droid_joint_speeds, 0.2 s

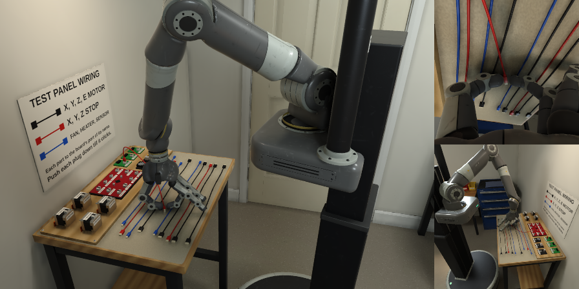R joints -55 53 -34 122 -100 -40 -55, 432 192 7, -8 6 -100, -86 -51 4, 10, tips 0 -18 158, 30 122 159, 0 15 160, -30 124 157. Torso joints 848. Base. Camera -155 898 694, 43 -78 -45, -88 -48 -1

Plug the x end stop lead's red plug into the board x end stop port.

[0.40, 0.00, 0.15, -0.08, 0.09, -0.35, -0.15, 0.94, 0.000, 0.000, 0.000, 0.000, 0.000, 0.000, 0.000, 0.000, 0.000, 0.000, 0.000, 0.000, 0.000, 0.000, 0.000, 0.00]
